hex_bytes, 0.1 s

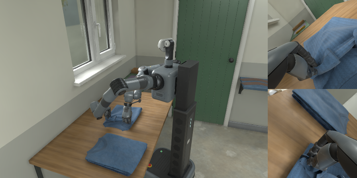R -60 849 1247, 9 97 24, -34 25 -90, 1, tips 15 35 124, 24 51 125, 6 52 127, -13 48 121. L -241 848 1327, 8 98 18, -35 20 -92, 0, tips 15 -38 124, 24 -53 125, 6 -55 126, -13 -48 121. Base. Camera 895, -1 41 91, 100 3 0

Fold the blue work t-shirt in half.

80A8087FE7EF7F9802D427E76E682681A8F480D8008CE80D7F286E7F38018157FE7CE8017FCD687F392683381A72680D80077080C7E671F80F800800800
